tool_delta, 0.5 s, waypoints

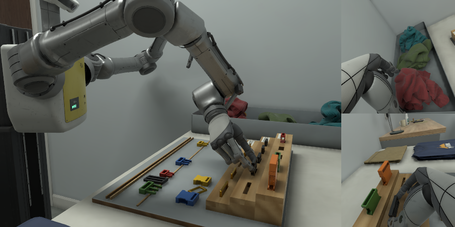R 196 252 655, 63 72 -30, -46 3 -89, 29, tips 13 17 134, 17 75 136, 7 48 70, -11 45 62. L 142 35 1308, 0 100 0, -100 0 3, 104, tips 9 10 133, 25 -112 135, 6 -113 135, -11 -113 131. Base. Camera 329, 0 19 98, 100 0 0

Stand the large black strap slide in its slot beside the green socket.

R493500507500500500485t500509499i501492498m500500500r500500500 L500500500500500500500 B500500500
